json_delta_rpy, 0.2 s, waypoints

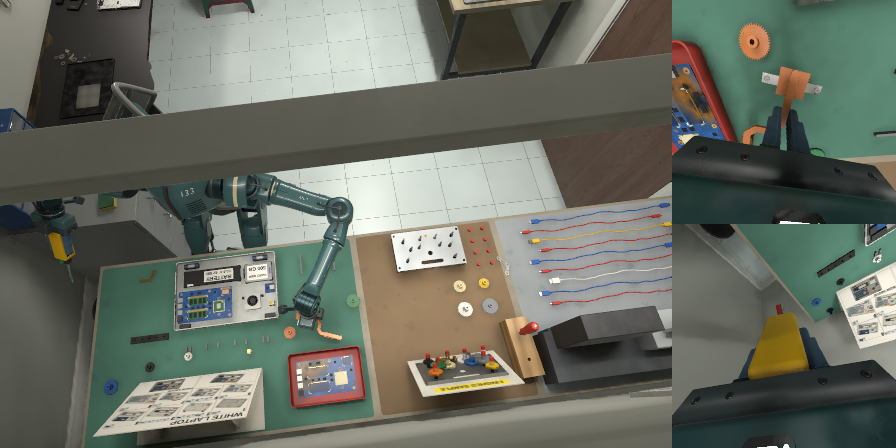R 340 -288 351, 58 -8 -81, 14 99 0, 42. L 394 474 65, 1 1 -100, -100 8 -1, 9. Base. Camera 659 643 1529, -39 -9 -92, -14 99 -3

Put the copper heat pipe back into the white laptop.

{"right": {"position": {"x": -0.5, "y": 0.4, "z": 0.5}, "grip": 0.29}, "left": {"position": {"x": -2.1, "y": -43.7, "z": 11.6}, "rotation": {"roll": 0.0, "pitch": 0.1, "yaw": -0.7}, "grip": 0.00}, "base": {"forward": -0.1, "left": -0.1, "turn_left": 0.0}}
